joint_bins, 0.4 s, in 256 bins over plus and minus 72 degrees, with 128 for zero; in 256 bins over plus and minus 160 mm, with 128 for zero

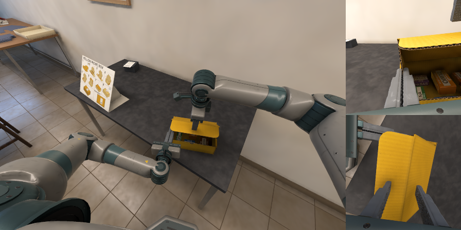R joints 81 14 -84 107 69 -95 -3, 573 29 214, 23 2 -97, 97 6 23, 56. L joints 42 35 -96 124 -39 -97 98, 570 146 114, 98 8 -20, 9 -100 4, 2. Torso joints 761. Base. Head 15 46. Camera 133 22 707, 67 18 -72, 26 -97 0

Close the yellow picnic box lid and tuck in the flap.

127 128 126 131 122 128 131 112 128 128 128 128 127 128 128 32 128 128 128 128 128 128
